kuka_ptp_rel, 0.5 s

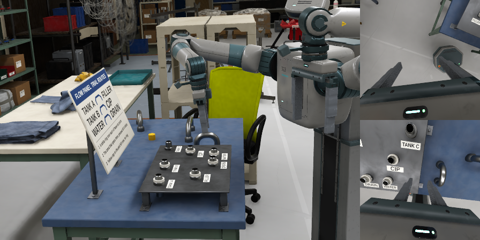R joints 105 49 -102 134 -78 80 112, 413 -199 136, -10 6 -99, -48 -88 0, 52. L joints 2 117 12 106 120 -95 20, 422 530 350, 0 0 -100, 0 -100 0, 128. Torso joints 698. Base. Camera 1170 1549 725, -33 -90 -28, -93 36 -5

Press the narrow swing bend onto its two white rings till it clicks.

R: PTP_REL {A1 -2.08, A2 11.97, A3 -0.92, A4 1.72, A5 -0.87, A6 2.89, A7 -15.56}
L: PTP_REL {A1 -0.26, A2 0.05, A3 0.07, A4 -0.18, A5 0.01, A6 0.07, A7 -0.12}
